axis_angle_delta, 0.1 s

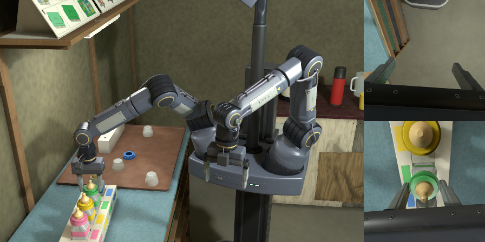R 450 -498 134, 0 0 -100, 36 -93 1, 57. L 445 15 279, 0 0 -100, 0 100 0, 110. Base. Camera 1516 304 988, -84 -34 -41, -37 93 -1

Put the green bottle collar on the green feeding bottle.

right position: 0.0 0.0 -0.2; rotation: 0.00 0.00 -1.00 19.5; gripper: 4.6
left position: 0.0 0.0 0.0; rotation: -0.66 -0.75 -0.01 0.1
base: 0.0 0.0 0.0
